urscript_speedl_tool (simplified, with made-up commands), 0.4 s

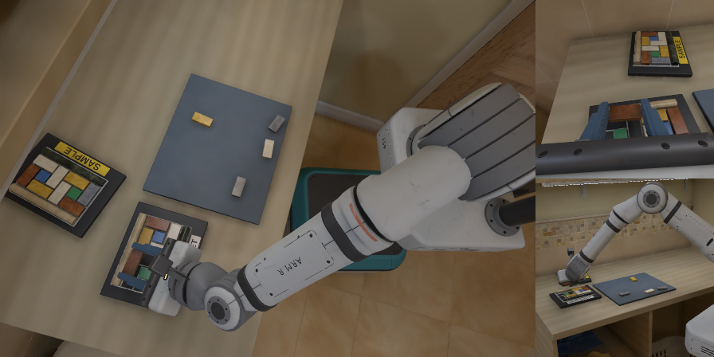R -136 655 52, -78 57 27, 32 -1 95, 44. Camera 733, 15 94 32, 99 -16 0

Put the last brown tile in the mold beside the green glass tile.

speedl(in_tool([-0.038, -0.048, 0.032, 0.10, 0.00, -0.06]), a=5)
rq_move(162)
